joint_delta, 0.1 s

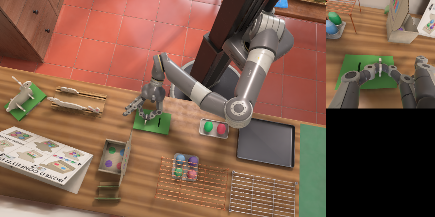R joints 52 91 -74 119 96 123 -80, 18 -581 64, 43 -58 -70, -74 -67 10, 0, tips 0 -13 174, 30 103 174, 0 9 177, -30 103 174. Torso joints 767. Base. Camera 303 -770 1315, -21 21 -96, 57 82 6

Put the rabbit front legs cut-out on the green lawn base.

R516495510491490515490500t500526485i500506496m500457471r500506496 B500500500
